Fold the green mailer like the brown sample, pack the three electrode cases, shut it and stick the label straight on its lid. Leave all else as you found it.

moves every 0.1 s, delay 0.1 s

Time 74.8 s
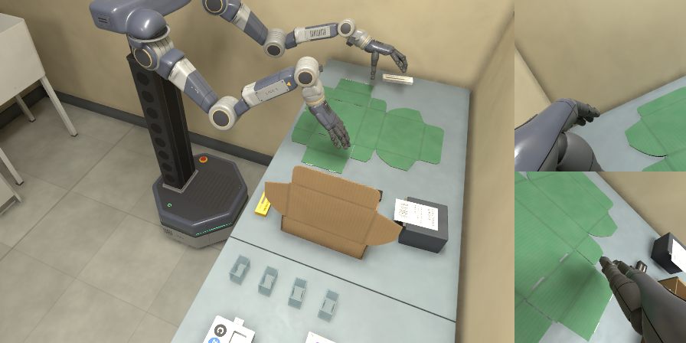C549 R549704468476597509591526468029t556604574i527643597m504653602r482645597l461621588e473688478 L627699549535585461416547528096t515511623i521395625m504395625r487394622l472396603e519694601

R510538495 L512538499500499499500t500494500i500505500m500505500r500505500l500504502
R505527497499500499500 L506526500t500494501i500502500m500501500
R500514500 L500513500t500481502i500508501m500505500r500503500
R497508501 L497508500t500494501i500503501m500502500
R495508501 L495508499t500486501i500508501m500505500
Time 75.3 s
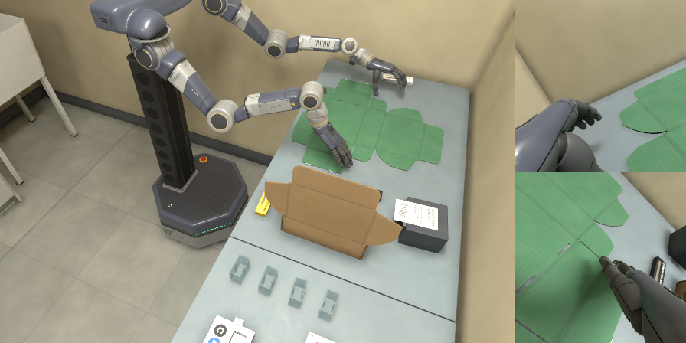C549 R554721466476597508591526468029t556604574i527643597m504653602r482645597l461621588e470693480 L633717549535585461416547528082t515500625i521403626m504401625r488402622l472402606e519693599

R487505499 L484505496t500509498i500497499m500499500
R476502498 L472503493t500511498i500496499m500499500
R469500496 L466501492t500517498
R466500494m500499502 L463503492t501516498
R464500493 L461504491t501515498
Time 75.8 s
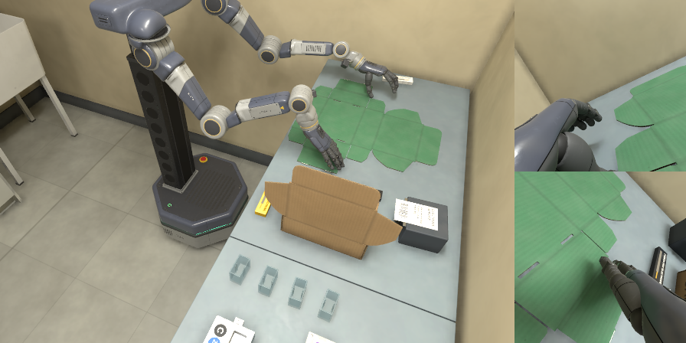C549 R545723465476597508591525468030t556604574i527643597m504654600r482645597l461621588e463700480 L623718547536585461417548528077t514496625i521404626m504403625r488403622l472402606e511702600

R463500492 L460505491t502514497
R462500492 L460506491t502514497
R462500492m500499501 L459506491
R464500492 L461506491t502513497
R468500493 L464506492
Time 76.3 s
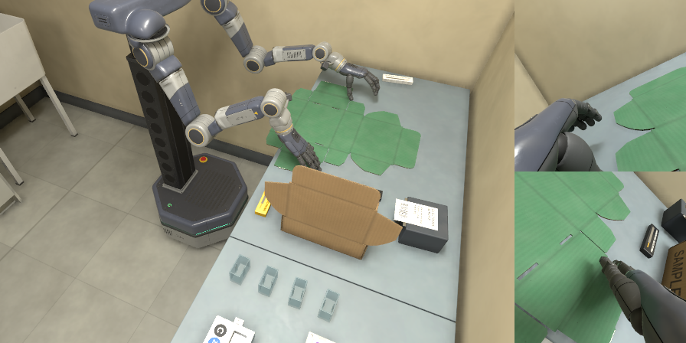C549 R525723460477597508591524467030t556604574i527643597m505655601r482645597l461621588e450709480 L603717542536585461417548528083t514502625i521403626m504403625r488403622l472402606e496713600

R473500494m500498502 L470507493
R479500496m500497503 L476507494
R489500498 L485507497t503512497
R496497501 L494504498
R499482508500498501500m499498503 L500492500
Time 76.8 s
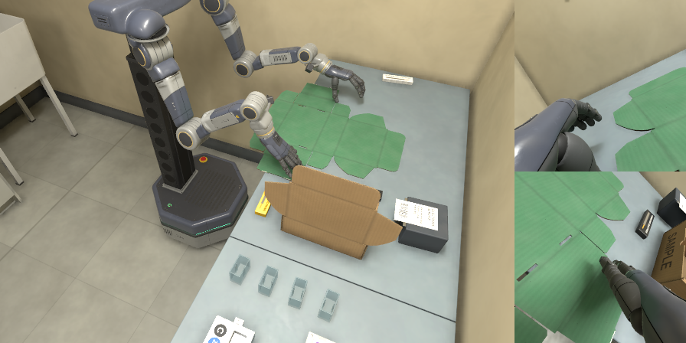C549 R512723457477597508591525468030t556604574i527643597m505654601r482645597l461621588e443714481 L590717538536585461417548528085t514503624i521403626m504403625r488403622l472402606e487718600

R498468517500496501500 L503478501498499502500t501500500i500504500m500504500r500504500
R495472534500496500500m500500499 L510466504491496509500t499483502i500511500m500512500r500512500l501507503
R491485548500496500500m500501498 L514466506485494517500t498481502i500511500m500512500r500512500
R491493549500497501500e497504508 L514472506483493519500t499485501i500509500m500506500r500505500l500508503
R493496544501497500500e492499490 L513478504484493518500t500495500m500505500r500504500l500507501
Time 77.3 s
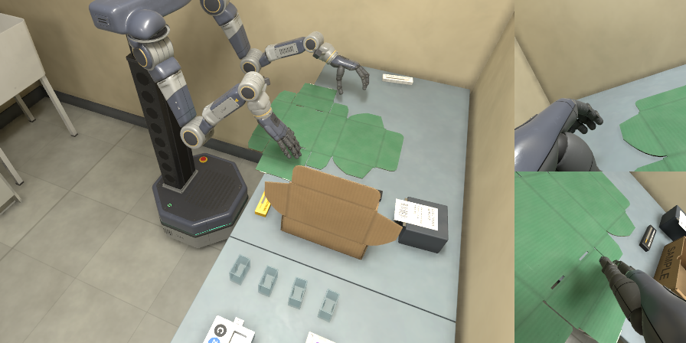C549 R509713470476597506593525473029t556604574i527643597m504652603r482645597l461621588e446713483 L594706539526584452409538518069t515497624i521413626m504413625r488413622l472407608e496713597

R493498544501497500500e489494477 L513481501484493518500t500496500m500503500r500503500l500506501
R491500548e494491475 L513482500483493520500m500501500
R491503552501499500500l500499501e500491483 L513484501482493522500t500487499i500507499m500503499l500501500
R491506554l499502497e506494493 L513488501482492522500t500498500i500501500m500501500
R492509555e510496502 L513491500482492522500t500501500i500499500
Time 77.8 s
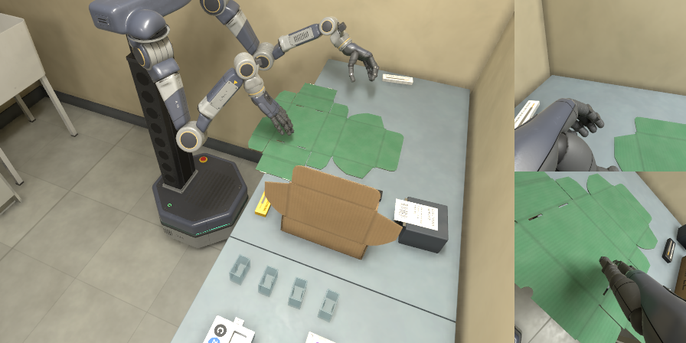C549 R504712497475597505594525477029t556604574i527643597m504653602r482645597l461620588e443710474 L601695539504569428400504498054t515487624i521419625m504417625r488417622l473415609e508704594

R493512554e512501512 L512495499481492522500
R494513542e508504515 L511497498481492521500
R496512521e499505509 L510500497482492521500
R498511505e492505504 L509503495482492522500
R498511499 L508508493481492522500
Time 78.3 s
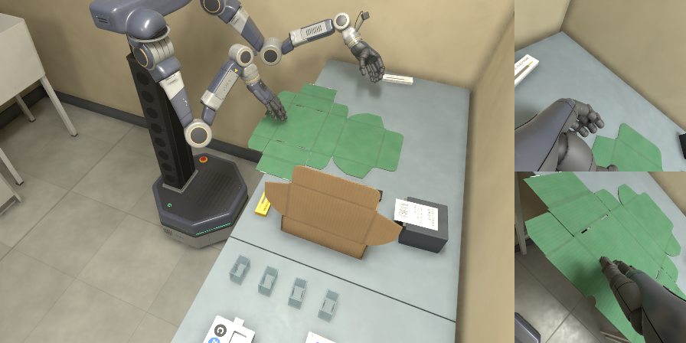C549 R501719520475597506594525477029t556604574i527643597m504653602r482645597l461621588e446711479 L608691538495533406411456490055t515488624i521418625m504418625r488417622l473415609e516696590

R499511499 L507513493481491522500
R498511500 L507516492482491522500
R498508500m500499501 L506520490482492522500
R499505500500499501500 L505523489481492522500
L504520491485494517500
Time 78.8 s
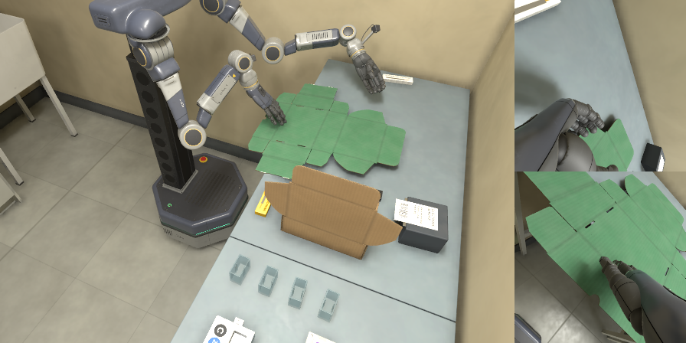C549 R500724520476597506594524477030t556604574i527643597m504654600r482645597l461621588e441714480 L613698533503498400435424500055t515488624i521418625m504418625r488417622l473415609e516694587

L501510496493497508500
Rm501498503 L499501499499499502500
hold
hold
Rm501499502
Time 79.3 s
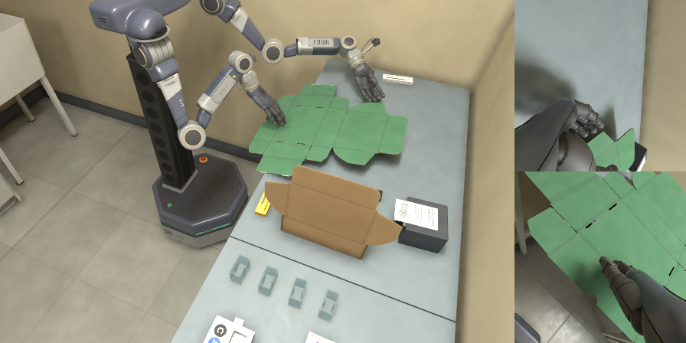C549 R500724520476597505594524478029t556604574i527643597m504654601r482645597l460621588e441714480 L614703531510485402448415508055t515488624i521418625m504418625r488417622l473415609e516694586

Rm502499502
R499502500
Rm502497503 L497502495t500499500r500505500l500505500
R499502499m502496505 L493506484501500501500t501490499i500505499m500503499
Rm502497504 L489507475501500502500t500498500i500502500m500503500r500502500l500501500
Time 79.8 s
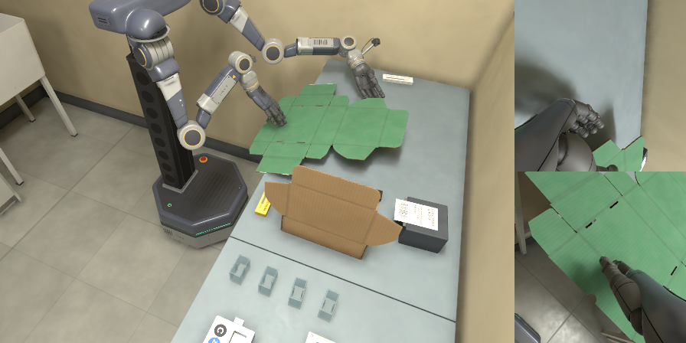C549 R500725520476597505594525478029t556604574i527643597m504653602r482645597l460621588e441714480 L614703530510485402448415508055t515488624i521418625m504418625r488418622l473416609e515694585

R499501500m501498502 L488504472t500496500i500505500m500505500r500505500l500504500
Rm501496504 L487501471500499501500t499497500i500504500m500504500r500505500
Rm500500499 L486499472i500505500m500505500r500505500
R501495498500501499500m500502497 L488499478500500499500t500496500i500504500m500505500r500503500l500503500
R509483493498502494500m500503495 L492499490498500496500t501488498i500506499m500503499
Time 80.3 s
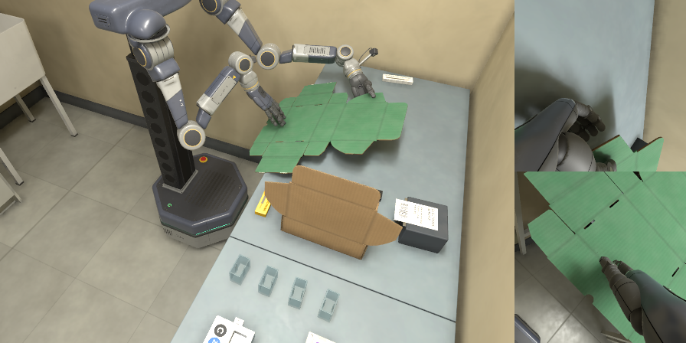C549 R501725520476597505594524478027t556604574i527643597m505650607r482645597l460621588e441714480 L608706514511486402450414506041t515481624i521425625m504424625r488426622l472423609e511697579

R517480485497504490500m500504494 L496500499497500494500t500499500i500502500m500502500
R522490478496507489500m499504495 L497500502497500494500t500493499i500504500m500502500r500504500l500505500
R524505475496509488500 L496499502497500493500t500505501i500499501m500500501r499500500l500501500
R524519481496509488500m499500500l500499501e480508503 L496500502497500493500t500504501r500499500l500499500
R519524489496507490500l500502497e480509507 L496500502498500495500
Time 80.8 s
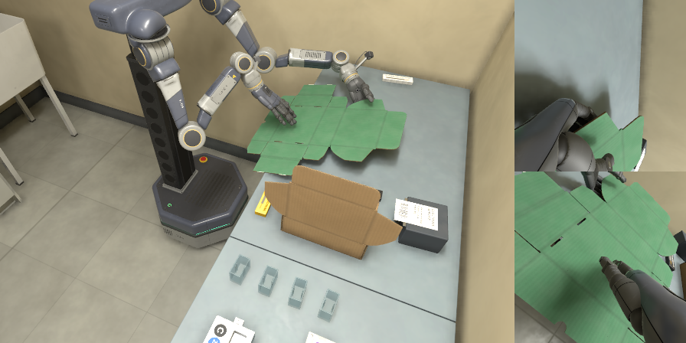C549 R511720511494600502594506467028t556604574i527643597m505651605r482645597l460621588e440713478 L606705512509481402441420510030t515474623i521429625m504428625r488429622l472428609e507700578

R508521496497504493500e481509509
R500518501498501496500m500504495
R497518501499500498500m500504494
R497519501500500499500
R497521501500500500500m500501498 Li500503499
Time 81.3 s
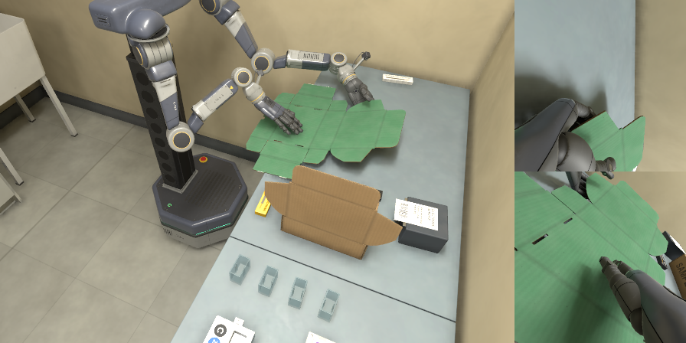C549 R517731508508600496592491461029t556604574i527643597m504654602r482645597l461621588e429718483 L605706513508479402438423511037t515479624i521426626m504428625r488427622l472425609e506701578

R497519501m500497503 L497494502498503495500t500501500i501502499m500499500r500499500l500499500
Ri500499501m500496503r500499502 L491481506494510487500
Rm500496504r500499502 L486474510492515481500t500502500i501501500m500498500r500498500l500498500
Rm500495504r501498503 L484472511492517478500
Ri501497503m500494504 L481473512494518477500t500502500i500501500m500498500r500498500l500498500
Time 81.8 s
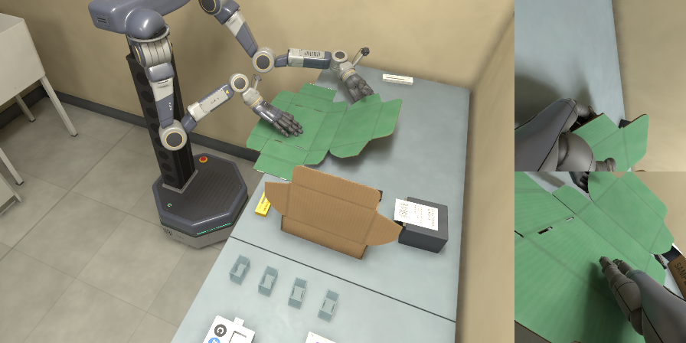C549 R517734508513599494591486461032t556604574i526645595m504657597r482647595l461621588e423720487 L601699515491473404428435525039t515479624i522425625m504427625r488426622l472424609e507700580

Ri501496504m500495503 L478474513497518477500t500502500i500501499
Rm500496503 L476476513499517476500t500503500i499499499m500498500r500498500l500498500
Ri501497504m500495505 L473478513500517476500t500502500
Ri500495507m500495506r501496504 L470479514502516476500t500503500i500499500m500497500r500497500l500497500
Rm500494507r501496505 L468482515504514475500t500502500m500498500r500498500
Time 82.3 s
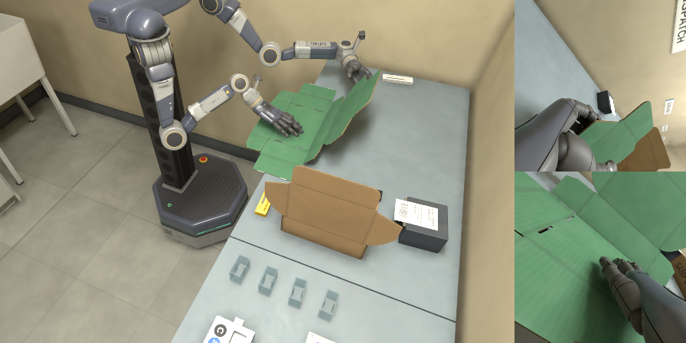C549 R517735508513599494591486461032t556604574i527646593m504657595r482648594l461621588e423720488 L587686522450483415420472553045t515483624i521422625m504424625r488423622l472421609e514696584

Ri501494507m501494508r501495506 L465486516505513475500t500504500i500497501m500496500r500496500l500496500
Ri501494507m501494509r501494507 L461489518504512476500i500497501e494510509
Ri501494507 L458492519504510477500t500506500i500494500m500495500r500494500l501496500
Ri501495506m500493509r501494507 L454497521503508478500i500495500m500496500l500496500
Rr501494507 L452502522502507479500t500507500i500493500m500493500r500494500l500494499
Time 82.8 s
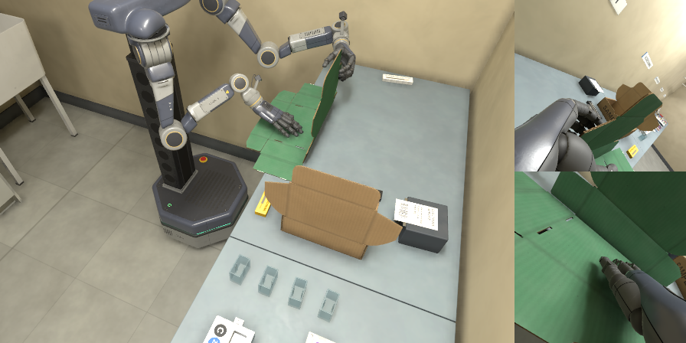C549 R517734508513599494591486461032t556604574i527645595m505656597r482646596l461621588e423720488 L566680532432519429428502569055t515487624i521417626m504418626r488418622l472416609e510701588

Rm500493509l500499501 L452507521503505479500t500507500i500494500m500492500r500494500l500496500
Ri500496505l499502497 L454513520504503479500t500507500i500495500m500492499r500494500l500495499
Rr501494506 L455519519504501479500t500506500i500496500m500492499r500493500l500495498
Ri500495505m500492510 L457525517504500479500t501507500i500494500m500493500r500492500l500493497
R496510501503500506500m500491511r501494506 L460530516504498480500m500497500r500493500
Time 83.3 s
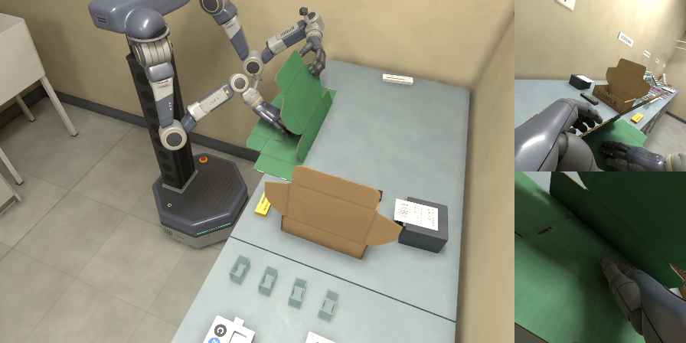C549 R517734508513599494591485461031t556604574i527645596m504656598r482646597l461620589e423720487 L540687543443551436438524575076t514497625i521408626m504405625r487407622l472408608e493714593

Rm500489512r501494506 L469526512503498484500t500503500m500500501
Ri500494505m500491510r501494506 L484513506501499492500t500501500m500502500r501499500
Rm500491510 L505496498499501503500m500503500
Rm500490511r500494507 L526477490497503515500r501502500
Ri500494506m499489512r500493507 L541467485496503523500m500503500r500503500
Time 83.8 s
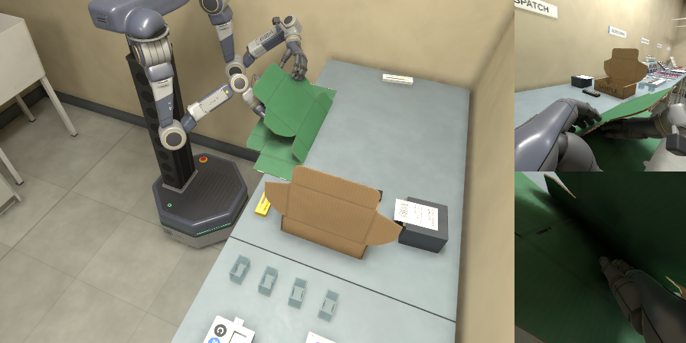C549 R517734508514599493591485461030t556604574i527643597m505656599r483645597l460621588e423720488 L529696548456564437442533574085t515503625i521404626m504402625r488400622l473405607e478721597

Rr500494506 L548469482496501526500
Rm499489512 L550477480495499526500
Rr500494506 L551485479495496526500r500501500
Ri499495506 L551493481494494526500
L550501484493491525500
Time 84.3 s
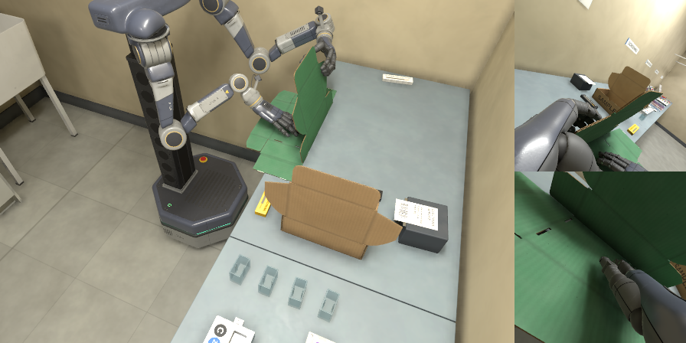C549 R517734508514599493591484461030t556604574i527642597m504655600r482644598l460621588e423720488 L554681538433531433432511573084t515503625i521404626m504404625r488402622l473405607e504707590

Ri499494506 L548506493492488524500m500499500
Ri500496505m500489511 L546509505491486524500
L542511519491485522500
Rm500488511r501495506 L538511534491485518500
Ri500496504m500486513l500499501 L528508534492487512500
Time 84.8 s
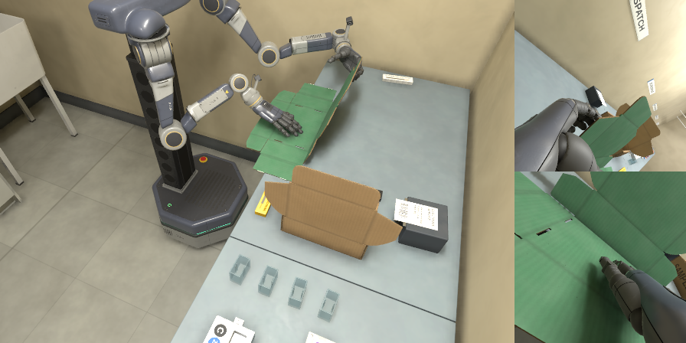C549 R517734508514599493591484461030t556604574i527643598m504655600r482644598l460621588e423720488 L580682538444488418419488557084t515503625i521403625m504404625r488403621l473405607e512700590

Ri500497503r501496505l500502497 L513503518496493506500
Rm500486513
hold
Rm500486514r501495505
Ri500497503m500485514
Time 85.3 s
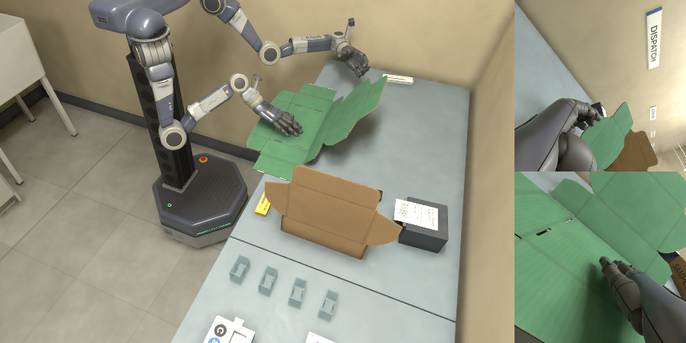C549 R517734508514599493591484461029t556604574i527643598m504654600r482644599l461621588e423720488 L588684548456476414414483549084t515503625i521403625m504404625r488403621l473405607e512700593

hold
Rr501496504 L500501499
Ri500498502m500485515
Rm499484515r500497503
hold
Ri500498502 L499500500
hold
R497511501m500483516r501497503 B499500500
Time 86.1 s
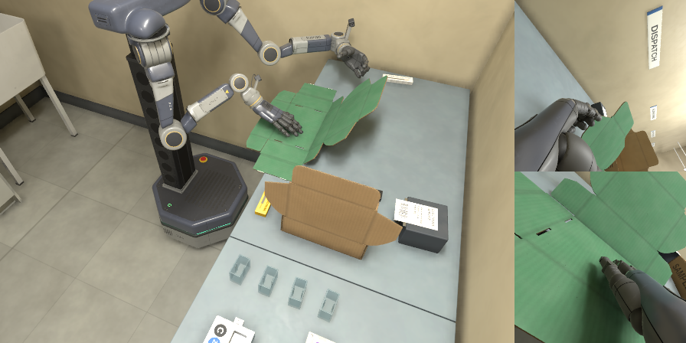C549 R517734508514599493591484461030t556604574i527643597m504654601r482644598l461621588e423720488 L588684548456476414414483549084t515503625i521403625m504404625r488403621l473405607e512700593

R499511501 B497499500
R500512500m500483516 B495499500
R502512499r501498502 B493499500
R505511499i500498503 B491498500
R507511499m500482517 B489497500
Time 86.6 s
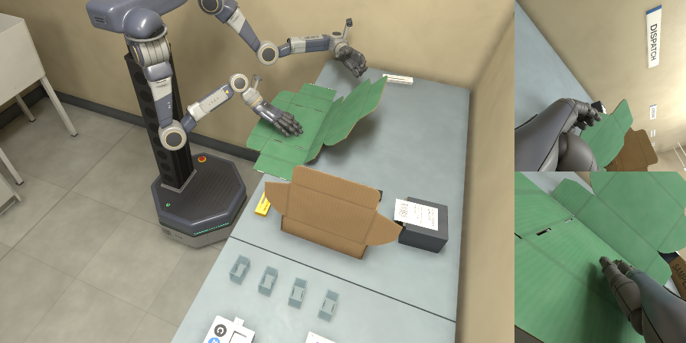C549 R517734508514599493591484461030t556604574i527643597m504654600r482644598l461621588e423720487 L586684548456476414414483549084t515503625i521403625m504404625r488403621l473405607e510700593

R508511498i500499502 B488497500
R509511497 B487498501
R510511497i500498502m500481517 B486497501
R511511498i500498501 B485497500
R511511498i500497503m500481518e520490488 B485497500
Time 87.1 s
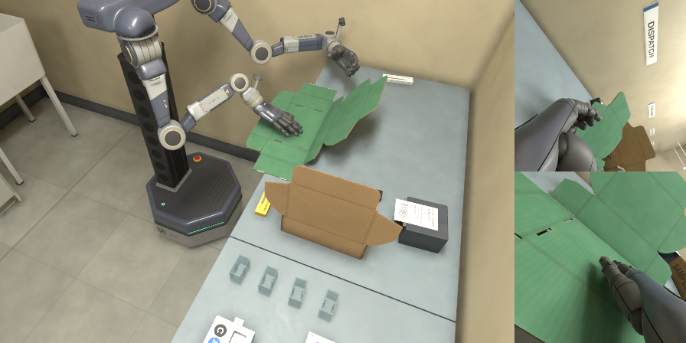C549 R517734508514599493591484461030t556604574i527643598m504654601r482644598l461621588e423717484 L579684550456476414414483549084t515503625i521403625m504404625r488403621l473405607e503700595

R511511497i500499501 B485497500
R510511498 B486497500
R510512498m500481517l500499501 B486497500
R509511498m500480518l499502497 B487497500
R507511498 B488498500
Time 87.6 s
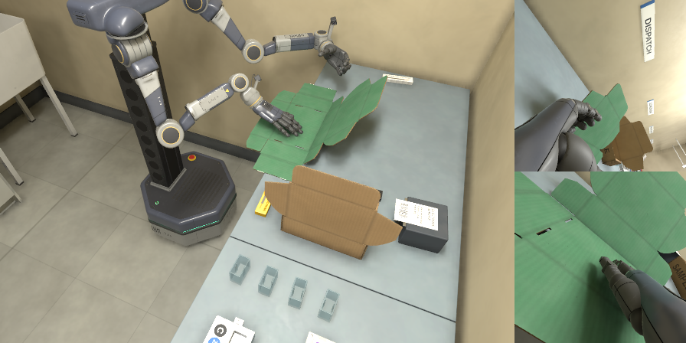C549 R517734508514599493591484461030t556604574i527643597m504654601r483644598l461620589e422713482 L570684552456476413414483549084t515503625i521403625m504404625r488403621l473405607e495700596

R506511499i500499501m500481517r500498503 B490498501
R504512500 B492498501
R502512500r500499502 B494498500
R501511500m500480518 B495499500
Rm500479518r500497503
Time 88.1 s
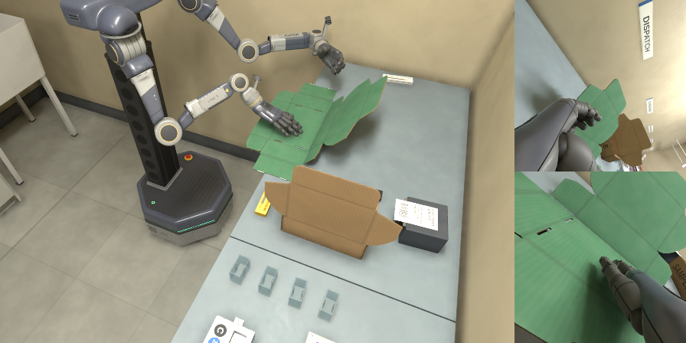C549 R517734508514599493591484461030t556604574i527643597m505655601r483645598l460621588e421711482 L566684553456476413414483548084t515503625i521403625m504404625r488403621l473405607e489700598

Rr500495505
Rm500479518r500496504
Rm500479518r500499500
R495512502
Rr501500500
